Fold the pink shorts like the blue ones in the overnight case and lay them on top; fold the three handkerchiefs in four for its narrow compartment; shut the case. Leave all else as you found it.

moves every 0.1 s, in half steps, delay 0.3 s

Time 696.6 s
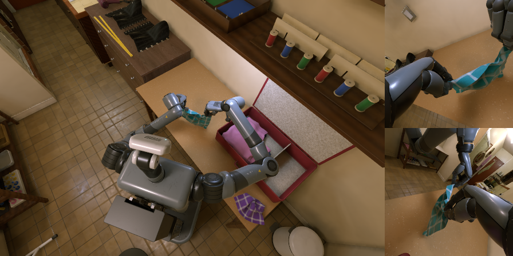C562 R527746407484598507410483539000t517547623i524557624m506544623r486542556e586713314 L484743421500600500468500405000t517453620i524442625m506452621r486457557e413754367

R509494513504500499500 L500502515
R511494514503500497500 L500502515
R508498515503500497500 L502502515
R507508519502500499500 L503510518
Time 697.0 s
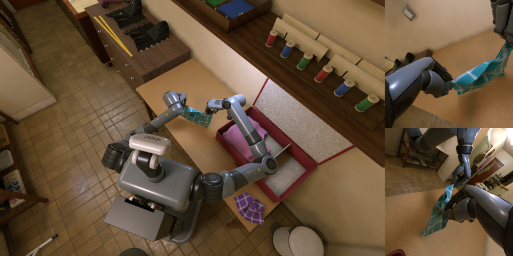C562 R529745410485598509409482538000t517547623i524557624m506544623r486542556e585713315 L484744424501600500468500405000t517453620i524442625m506452621r486457557e413753368

R508518521504500499500 L505520520
R508522523 L508524523
R508522523502500499500 L508524523
R508522523502500499500 L508522523
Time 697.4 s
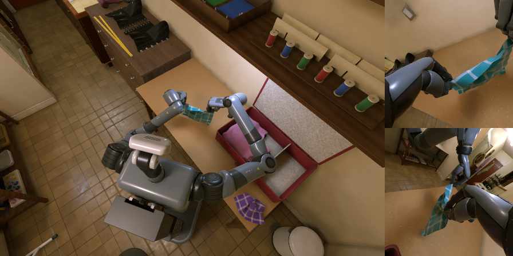C562 R531745413486598511409483538000t517547623i524557624m506544623r486542556e584713318 L484745428500600500468500405000t517453620i524442625m506452621r486457557e413752369

R506522523504500499500 L508522523
R508522523 L508524523
R508522523502500499500 L508522523
R508522523503502497500 L508522523
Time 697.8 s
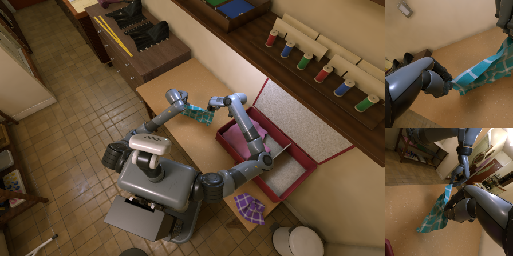C562 R533750419487598513409483537000t517547623i524557624m506544623r486542556e582716321 L486750433500600499468500405000t517453620i524442625m506452621r486457557e413752369

R508522523505502497500 L506522523
R508522523504500499500 L506522523
R508522523e487504517 L506522523
R508524523502500499500e489500518 L507524525
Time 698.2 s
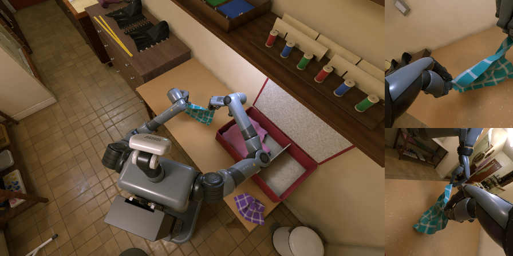C562 R534755424488598516409483537000t517547623i524557624m506544623r486542556e580718324 L488755438500600499468500405000t517453620i524442625m506452621r486457557e414751370

R506522523505500497500 L507524525
R506522523 L506522523
R508522523502500499500 L506520523
R508522523502500499500 L508522523
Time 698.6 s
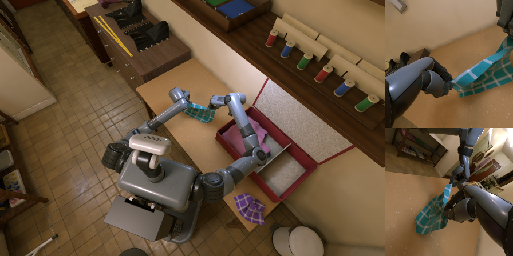C562 R536760429489598518409483537000t517547623i524557624m506544623r486542556e577719327 L490761444500600499468500405000t517453620i524442625m506452621r486457557e415751370

R507522525505500497500 L508524523
R507522525 L508524523
R508522523502500499500 L508522523
R508522523502500499500 L508522523
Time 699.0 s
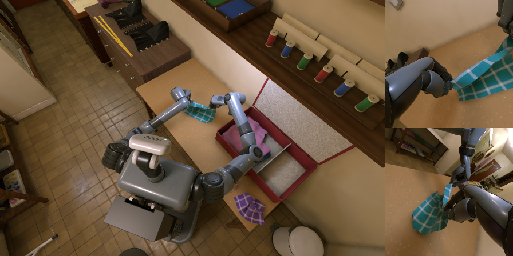C562 R538765434490597520408483536000t517547623i524557624m506544623r486542556e573720331 L491765449500600499468500405000t517453620i524442625m506452621r486457557e417750372

R508522523504500499500 L505522524
R506522523504502499500 L505522524
R506522523502502499500 L506522523
R508522523503500497500 L508522523
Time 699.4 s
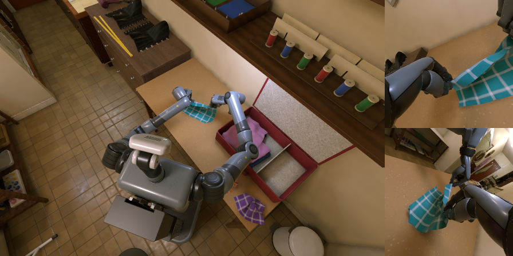C562 R540770440491597522408483536000t517547623i524557624m506544623r486542556e569721336 L493771454500600499468499405000t517453620i524442625m506452621r486457557e420748373

R508520521 L506520523
R504512514502500499500 L504512514
hold
hold
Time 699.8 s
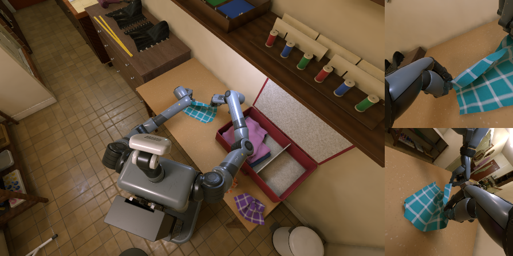C562 R541775445492597525408483536000t517547623i524557624m506544623r486542556e563721341 L495776459500600499468499405000t517453620i524442625m506452621r486457557e422746374

hold
hold
hold
R494508492498502499500 L494506498500502500500
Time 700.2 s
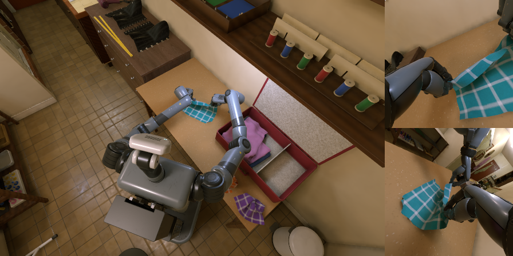C562 R542777447492596525408483536000t517547623i524557624m506544623r486542556e561721342 L496777461500600499468500405000t517453620i524442625m506452621r486457557e424746375

R488514484496502501500 L492512493500504500500
R485518481494502500500 L490516491500504500500
R484516483494504500500 L490516491500504500500
R485518481493504502500 L490516493500506500500
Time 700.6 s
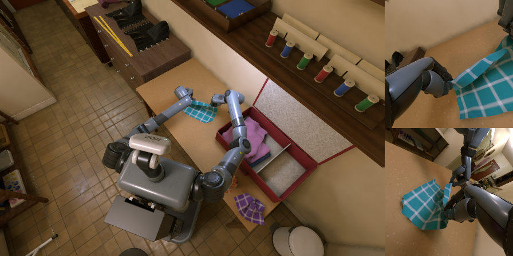C562 R542777446492597525408483536000t517547623i524557624m506544623r486542556e562722342 L495778461500600500467500406000t517453620i524442625m506452621r486457557e423746375

R485518481493504502500 L490516493500506500500
R485516481494504500500 L490516491500506500500
R485516481494502500500 L490516491
R485516481494502500500e507502492 L490516493500504500500
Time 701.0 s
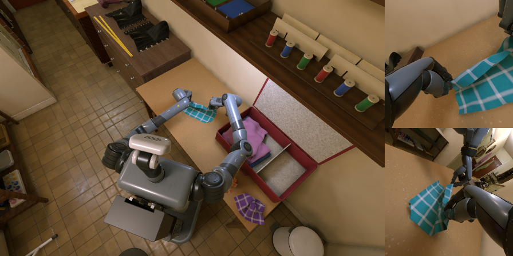C562 R538781442492598520409485539000t517547623i524557624m506544623r486542556e564725339 L493781459500600500464500407000t517453620i524443625m506452621r486457557e420748373

R485518481494504500500e509502490 L490516493500506500500
R485518481494504500500 L490516493500506500500
R485518481493502502500 L490516491500504500500
R489514486496502501500 L492512491500504500500
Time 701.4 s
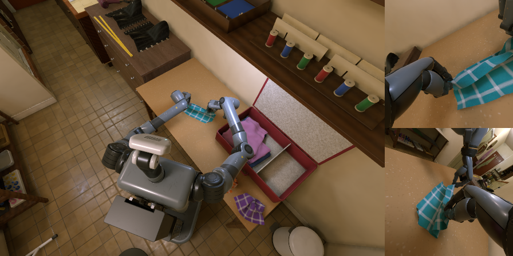C562 R535785438493598516410486542000t517547623i524557624m506544623r486542556e565726336 L491785458500600500461500408000t517453620i524443625m506452621r486457557e418750371

R491512487496502501500 L493512494
R493512488496502501500 L493510494500502500500
R493512488496502499500 L495508494500502500500
R493512488 L496508493500502500500
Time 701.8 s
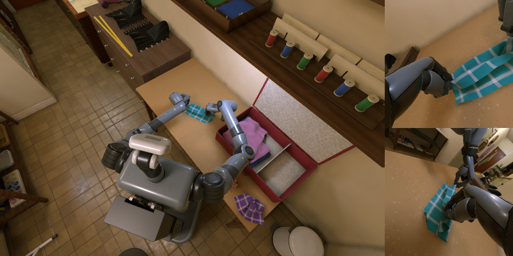C562 R532789434492599512411488545000t517547623i524557624m506544623r486542556e566728334 L489788456500600500457500410000t517453620i524443625m506452621r486457557e415751369

R493512488498502501500 L496510493500502500500
R493512488496502501500 L496510493500504500500
R491512487 L496508493e486502498
R491512487496502499500 L493510494
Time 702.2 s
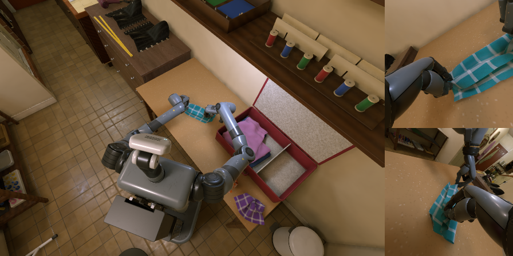C562 R530792431493599509412489546000t517547623i524557624m506544623r486542556e567729332 L488790455500600500456500410000t517453620i524443625m506452621r486457557e414752368

R493512488496502501500 L493510494500502500500
R493510490 L496508493
R493512490498502501500 L496508493500502500500
R496508493 L497506497
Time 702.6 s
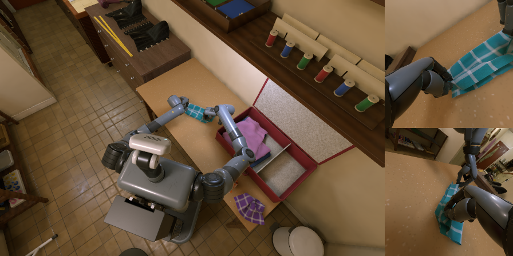C562 R529795428493600506413491548000t517547623i524557624m506544623r486542556e568730331 L486793454500600500454500411000t517453620i524443625m506452621r486457557e411753367

R499502498498500499500 L498502499
hold
R498500499
hold
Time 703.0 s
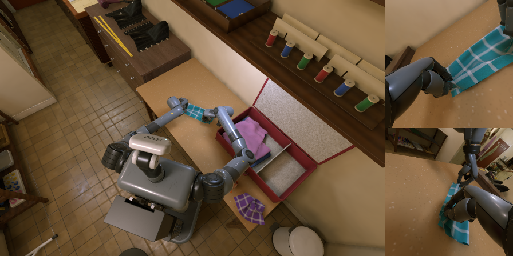C562 R527797426492600505413491549000t517547623i524557624m506544623r486542556e568732330 L486794452500600500453500412000t517453620i524443625m506452621r486457557e410754366

hold
hold
hold
Rt504526486i499485494m500491494r500500501 Lt503481490i499518492m500506496
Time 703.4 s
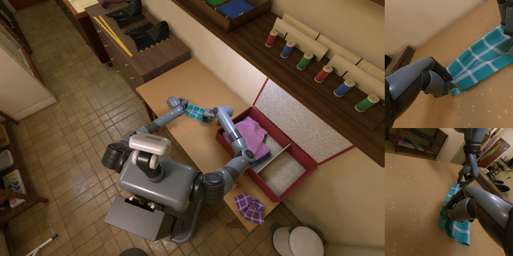C562 R527797426492600504413491549000t517547623i524557624m506544623r486542556e568731330 L485795452500600500453500412000t517453620i524443625m506452621r486457557e410754366

Rt501506496i500497498m500506500r500499504 L501500498t501498499i500505497m500494501r500501504
Rt500485500i501510500m500518502r500497507 Lt500519503i501490499m500481503r500501505
Rt500478501i501515500m500529504r500498507 Lt500527504i501486499m500477503r500503507
Rt499473501i501515500m500523502r500500506 Lt500528503i501485500r500501507
Rt499483501i501508500r500500504 Lt500513501i501492500
Rt500493500i500502500 Lt500503500i500498500
Rt500499500r500500501 Li500501500
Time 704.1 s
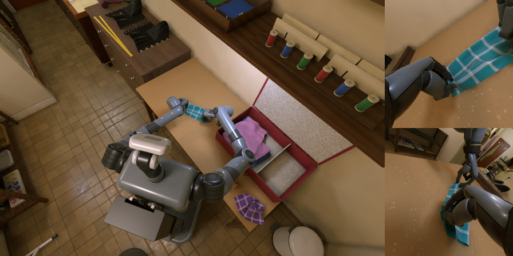C562 R527797426492600504413491549010t518537623i525565624m506561625r487540563e568731330 L486795452500600500453500412015t517467623i525435624m506436624r487459562e410754366

R501500498t500501500
hold
L499500498
Rt500502500m500499500
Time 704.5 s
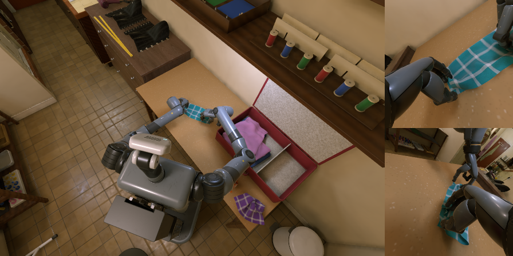C562 R527797426492600504413491549035t517521623i526573624m506572624r487540567e568731330 L486795452500600500453500412035t517479624i526427624m506428624r487459567e410754366

R502498499t500506499i500498500m500497499r500500498 L499500498
Rt501509499i500496500m500496499r500500497
R501500498r500500497 L499498498
Rt500502500r500500497
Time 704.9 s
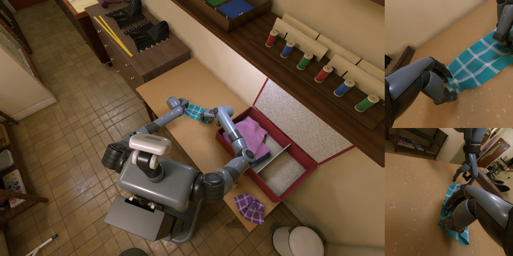C562 R527797426492600504413491549034t517522623i526572624m506572624r487540567e568732330 L485795452500600500453500412035t517479624i526428624m506428624r487459567e410754366

R501498498i500499500m500499501r500500497
Rt499498501r500500497 L498500499
Rr500501499 L499498498
R502498499 L499496498
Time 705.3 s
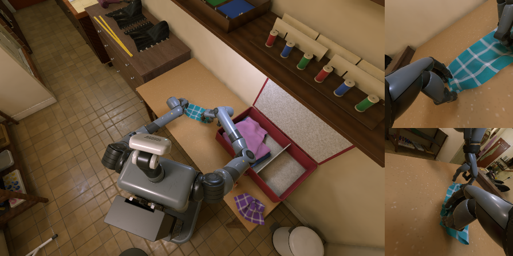C562 R528797425492600504413491549022t518530622i526569624m506568623r487540563e568732329 L485794452500600500453500412035t517479624i526428624m506428624r487459567e410754366

R503496497i500499500m500499500r500500502 L496496499
R503494497 L496496499
R505488497r500500502 L496488499500504500500
R508476494r500500502 L495478503500512500500
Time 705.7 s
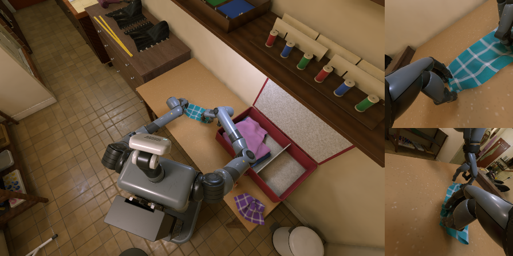C562 R528796425492600504413491549024t517528623i525568624m506568624r487541561e568731329 L485794451500600500453500412035t517479624i526428624m506428624r487459567e409754366

R510468493 L494472507500516500500
R510468493t500494500i500505500m500505500r500499503 L494468507498518499500
R510468495 L494468505498518499500
R510466493r500500502e517480492 L494468507501516498500
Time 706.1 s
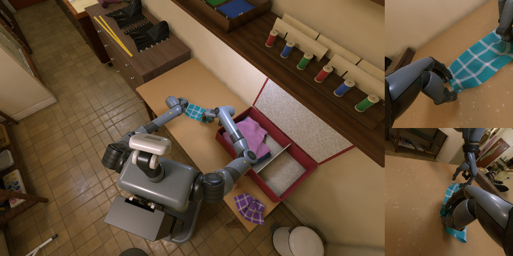C562 R529793424492600504413491549023t517528623i525567624m506567624r487541563e570730328 L484791451500600500449500414035t517479624i526428624m506428624r487459567e408754366

R510466493 L494470507501516498500
R510468493 L492468506500518500500
R508476494500500500500 L495476503500514500500
hold
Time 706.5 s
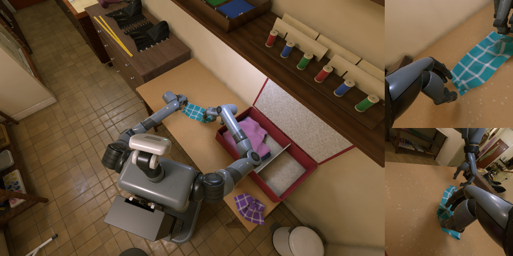C562 R531786423492600504413491549033t517522623i526572624m506571624r487540566e574727326 L483785453500600500438500421035t517479624i526428624m506428624r487459567e405751369

L500498500
hold
hold
R491510508499500496500 L500500500
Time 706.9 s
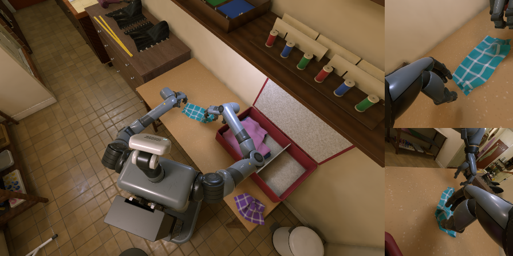C562 R533781422492600504413491549034t517522623i526572624m506572624r487540567e576725324 L482780453500600500431501428035t517479624i526428624m506428624r487459567e403748371

R483522516498500493500
R478528519496500493500
R478526519496500493500
R480526517496500493500
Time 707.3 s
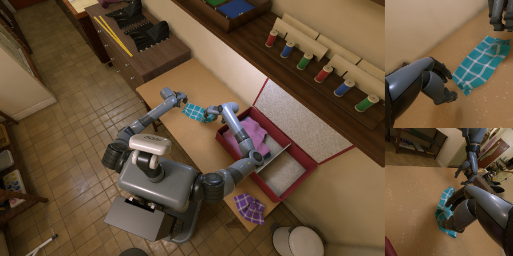C562 R532783423494600504413493549034t517522623i526572624m506572624r487540567e575725325 L482780453500600500431501428035t517479624i526428624m506428624r487459567e403748372

R480524517498500493500
R484520512499500496500
R487514509
R490512505
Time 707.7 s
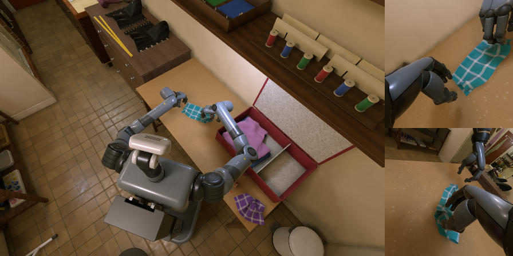C562 R528789427499600500413499549034t517522623i526572624m506572624r487540567e570726332 L482780454500600500431500428035t517479624i526428624m506428624r487459567e403748372

R493512504
R490512505
R488512505
R488510505
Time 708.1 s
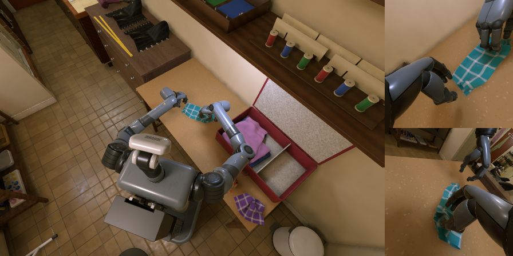C562 R525792429501600500413501549034t517522623i526572624m506572624r487540567e566727334 L482780454500600500431500428035t517479624i526428624m506428624r487459567e403748372

R490508505
R492508506
R493508504
R491508504
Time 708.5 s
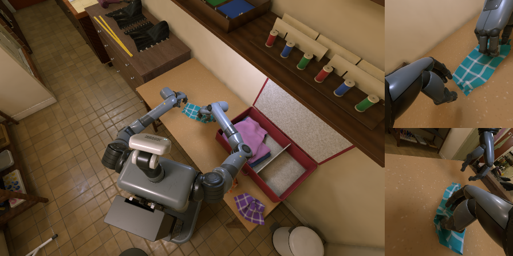C562 R523795430501600500413501549034t517522623i526572624m506572624r487540567e564729336 L482780454500600500431500428035t517479624i526428624m506428624r487459567e403748372

R490508505
R490508505
R493506504
R498504501
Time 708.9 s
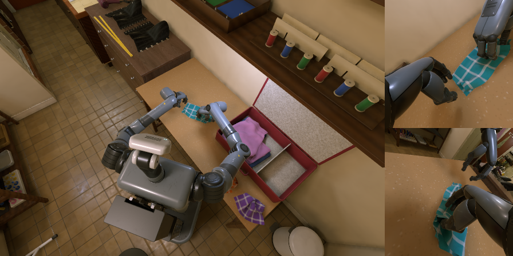C562 R521797431501600500413501549034t517522623i526572624m506572624r487540567e562729337 L482780454500600500431500428035t517479624i526428624m506428624r487459567e403748372

hold
hold
hold
hold
